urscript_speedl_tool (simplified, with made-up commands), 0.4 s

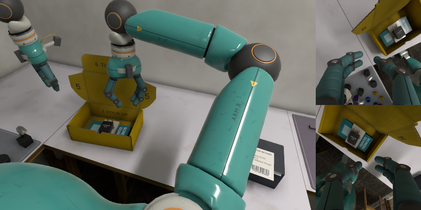R -83 362 474, -2 100 -1, 90 2 43, 29, tips 0 -23 145, 12 23 146, -12 23 146. L -324 354 547, 14 98 11, 65 -1 -76, 24, tips 0 21 145, 12 -20 146, -12 -21 146. Base. Camera 537, 1 62 78, 100 -2 0

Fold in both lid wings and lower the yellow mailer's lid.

right: speedl(in_tool([-0.025, 0.093, -0.079, 0.02, -0.04, -0.98]), a=5)
right: rq_move(204)
right: set_thumb([0.000, -0.007, 0.003])
right: set_index([0.000, 0.003, 0.003])
right: set_middle([0.000, 0.002, 0.003])
left: speedl(in_tool([0.053, 0.049, -0.050, -0.13, -0.21, 0.98]), a=5)
left: rq_move(202)
left: set_thumb([0.000, 0.000, 0.000])
left: set_index([0.000, 0.003, 0.002])
left: set_middle([0.000, 0.000, 0.000])
set_base([0.000, 0.000, 0.000])
